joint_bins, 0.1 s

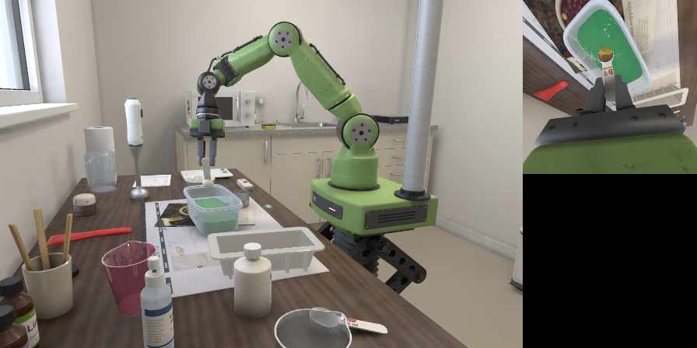R joints 21 34 -12 93 -31 51 -75, 433 -129 178, 8 20 -98, -93 36 -1, 21. Torso joints 173. Camera 603 873 367, -31 -93 -22, -95 32 1

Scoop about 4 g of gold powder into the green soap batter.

154 140 142 121 103 126 134 31 128
